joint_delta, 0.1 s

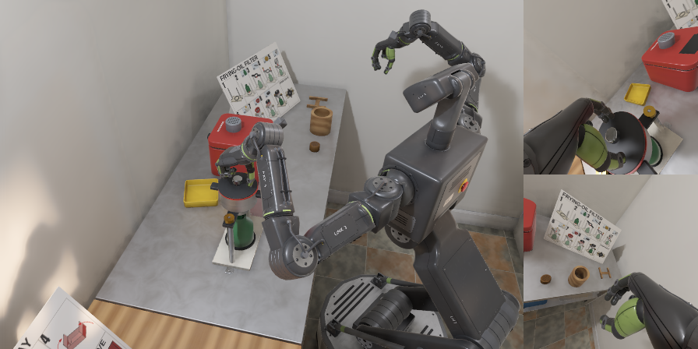R joints 120 66 -72 112 -92 107 -128, 402 -310 344, -1 0 -100, 99 -16 -1, 25, tips 15 27 124, 24 67 125, 6 67 125, -10 40 66, -21 39 59. L joints 88 89 -50 117 83 -95 40, 379 423 268, 1 -1 -100, -97 -24 -1, 62, tips 14 -8 124, 23 -85 126, 6 -85 125, -10 -40 66, -22 -39 60. Torso joints 325. Base. Camera -319 1006 1049, 55 -53 -65, -70 -72 0

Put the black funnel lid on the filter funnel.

Rt500499500i500500500m500500500r500500500l500500500 L517478518481503463494501t500500500i500500500m500499500r500500500l500500500
